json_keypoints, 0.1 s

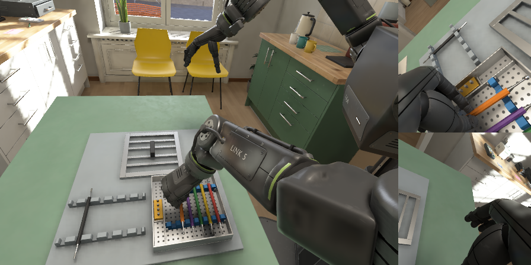R 545 -11 261, 0 0 -100, 100 0 0, 81, tips 13 -10 103, 18 89 104, 3 90 105, -11 90 102, -24 88 86. L 479 298 55, -13 -8 -99, -83 -53 15, 0, tips 13 -30 105, 14 -46 106, 5 -38 54, -9 -35 49, -18 -34 44. Base. Camera 383 572 481, 19 -77 -61, -94 -31 9
{"right": {"points": [545.4, -11.0, 380.6, 494.8, -11.3, 260.7, 595.4, -11.3, 260.5], "thumb": [12.5, -10.4, 103.3], "index": [17.7, 89.0, 104.3], "middle": [3.3, 89.6, 105.3], "ring": [-10.5, 89.9, 102.2], "little": [-23.7, 87.8, 85.8]}, "left": {"points": [495.1, 307.2, 173.8, 471.1, 292.2, 56.8, 487.7, 302.9, 53.7], "thumb": [12.5, -30.3, 104.6], "index": [14.0, -45.8, 105.9], "middle": [5.5, -37.6, 54.4], "ring": [-8.6, -34.6, 48.5], "little": [-18.0, -34.0, 44.3]}, "base": [0.0, 0.0, 0.000]}

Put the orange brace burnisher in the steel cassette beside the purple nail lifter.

{"right": {"points": [545.1, -11.2, 380.9, 494.5, -11.5, 261.0, 595.1, -11.5, 260.8]}, "left": {"points": [495.0, 306.9, 170.9, 470.4, 291.7, 54.0, 487.1, 302.6, 50.8], "thumb": [13.8, -38.4, 101.8], "index": [15.2, -36.9, 102.8], "middle": [5.5, -37.7, 54.5], "ring": [-8.8, -34.8, 48.4], "little": [-17.5, -34.0, 44.1]}, "base": [0.0, -0.1, 0.000]}
